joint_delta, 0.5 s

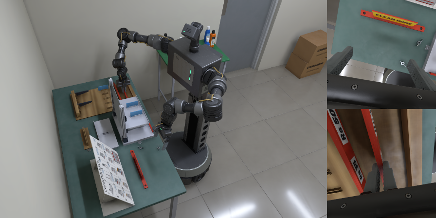R joints 86 67 -123 112 -55 -15 55, 371 -457 896, 1 0 -100, -97 26 -1, 9. L joints 112 41 -117 115 -67 -7 -31, 544 289 1108, 31 0 -95, -22 -97 -7, 110. Torso joints 860. Base. Camera 1158 1082 2428, -44 -55 -72, -80 60 3

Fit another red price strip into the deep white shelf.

R560522525560417526543491 L500500500499500500499500 B500500500
